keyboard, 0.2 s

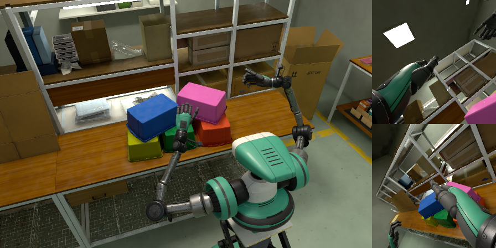R 309 847 1322, -93 21 -30, -30 3 95, 0, tips 64 96 80, 23 81 105, 4 85 112, -13 78 105, -31 68 91. L -18 941 1195, 5 19 98, -17 97 -18, 0, tips 65 -95 80, 23 -81 105, 4 -84 111, -13 -78 105, -31 -68 91. Base. Camera 1401, -2 65 76, 100 3 0

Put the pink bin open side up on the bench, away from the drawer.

R> a9 f12 w17 k3 l2 L> d6 f1 w10 i4 e1 j15
